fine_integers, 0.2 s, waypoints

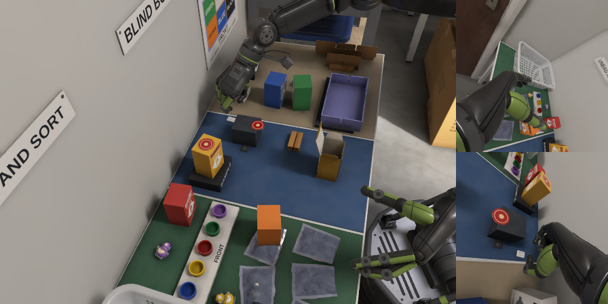R 687 -273 59, 14 -13 -98, 72 70 1, 16, tips 17 25 106, 17 68 107, 6 43 73, -10 40 65, -21 39 59. L 529 255 256, 87 -44 -22, -35 -87 33, 96, tips 15 12 123, 21 -106 124, 4 -106 125, -13 -107 122, -28 -104 102. Base. Camera 731 528 789, -1 -66 -75, -99 10 -7
68660,-27297,5888,11526,27257,-899,1558,1688,2489,10571,1725,6759,10705,635,4336,7282,-984,4010,6523,-2103,3911,5900,52929,25489,25649,21237,-1224,15675,9600,1502,1196,12309,2112,-10564,12424,399,-10617,12530,-1257,-10691,12154,-2817,-10436,10223,0,0,0

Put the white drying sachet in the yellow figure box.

69163,-27783,4751,11213,27282,-1112,1750,1758,2378,10694,1715,6928,10805,634,4340,7415,-987,4011,6612,-2114,3925,6001,52894,25537,25665,21214,-1232,15697,9600,1501,1195,12310,2112,-10563,12425,399,-10616,12531,-1257,-10692,12153,-2817,-10435,10223,-8,22,-3
